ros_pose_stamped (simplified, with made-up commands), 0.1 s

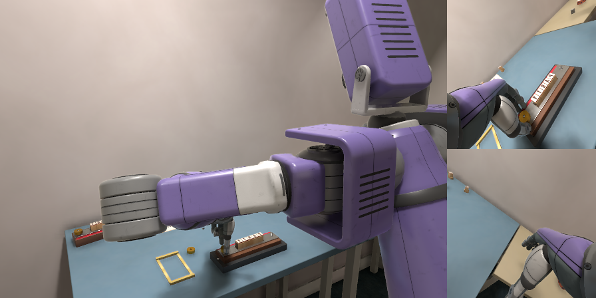R 450 -350 185, 0 0 -100, 100 0 0, 96, tips 15 -12 123, 21 106 124, 4 106 125, -13 107 122. L 400 202 61, -1 1 -100, -92 40 1, 31, tips 15 -24 125, 24 -70 126, 6 -70 125, -10 -40 66. Base. Camera -280 579 561, 84 -47 -27, -49 -87 -1
right_pose: {position: {x: 0.4500, y: -0.3505, z: 0.1846}, orientation: {x: 0.707, y: 0.707, z: 0.001, w: 0.001}}
right_gripper: {position: 0.0960}
right_thumb: {thumb_x: 0.0150, thumb_y: -0.0120, thumb_z: 0.1231}
right_index: {index_x: 0.0211, index_y: 0.1057, index_z: 0.1242}
right_middle: {middle_x: 0.0040, middle_y: 0.1063, middle_z: 0.1253}
right_ring: {ring_x: -0.0125, ring_y: 0.1067, ring_z: 0.1216}
left_pose: {position: {x: 0.3998, y: 0.2017, z: 0.0611}, orientation: {x: 0.550, y: -0.835, z: -0.005, w: 0.002}}
left_gripper: {position: 0.0311}
left_thumb: {thumb_x: 0.0154, thumb_y: -0.0239, thumb_z: 0.1248}
left_index: {index_x: 0.0239, index_y: -0.0701, index_z: 0.1259}
left_middle: {middle_x: 0.0064, middle_y: -0.0697, middle_z: 0.1253}
left_ring: {ring_x: -0.0099, ring_y: -0.0402, ring_z: 0.0657}
base: {forward: 0.0000, left: 0.0000, turn_left: 0.000}

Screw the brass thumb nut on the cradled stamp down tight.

right_pose: {position: {x: 0.4503, y: -0.3506, z: 0.1845}, orientation: {x: 0.707, y: 0.707, z: 0.000, w: 0.000}}
left_pose: {position: {x: 0.4009, y: 0.2015, z: 0.0621}, orientation: {x: 0.714, y: -0.700, z: -0.002, w: 0.000}}
left_gripper: {position: 0.0315}
left_thumb: {thumb_x: 0.0155, thumb_y: -0.0231, thumb_z: 0.1248}
left_index: {index_x: 0.0239, index_y: -0.0703, index_z: 0.1259}
left_middle: {middle_x: 0.0063, middle_y: -0.0700, middle_z: 0.1253}
left_ring: {ring_x: -0.0100, ring_y: -0.0409, ring_z: 0.0651}
